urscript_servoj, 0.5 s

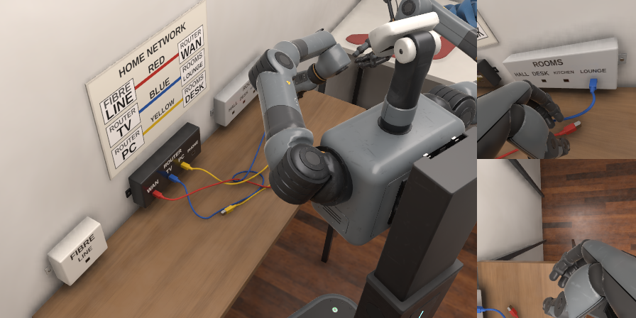R joints -13 83 18 96 -75 80 -75, 488 -384 171, 35 82 -46, 0 -49 -87, 25, tips 17 26 123, 25 68 125, 6 67 124, -13 40 67. L joints 107 0 -99 56 -100 88 -37, 548 -163 72, 25 -14 -96, -49 -87 0, 25, tips 17 -26 124, 25 -67 125, 6 -68 125, -13 -40 67. Torso joints 675. Base. Camera -404 712 1077, 58 -41 -71, -57 -82 0
servoj([-0.2184, 1.4412, 0.3228, 1.6723, -1.3088, 1.4037, -1.3054]) # right
rq_move(188) # right
set_thumb([0.017, 0.026, 0.123]) # right
set_index([0.025, 0.068, 0.125]) # right
set_middle([0.006, 0.067, 0.124]) # right
set_ring([-0.013, 0.040, 0.067]) # right
servoj([1.8754, 0.0062, -1.7350, 0.9763, -1.7372, 1.5344, -0.6414]) # left
rq_move(190) # left
set_thumb([0.017, -0.026, 0.124]) # left
set_index([0.025, -0.067, 0.125]) # left
set_middle([0.006, -0.068, 0.125]) # left
set_ring([-0.013, -0.040, 0.067]) # left
set_torso([0.675])
set_base([0.000, 0.000, 0.0000])

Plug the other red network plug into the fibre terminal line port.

rq_move(187) # right
set_thumb([0.017, 0.025, 0.123]) # right
set_index([0.025, 0.068, 0.124]) # right
set_ring([-0.013, 0.040, 0.066]) # right
servoj([1.8153, -0.0206, -1.7598, 0.8778, -1.7349, 1.5164, -0.7320]) # left
rq_move(188) # left
set_base([0.000, 0.000, -0.0003])
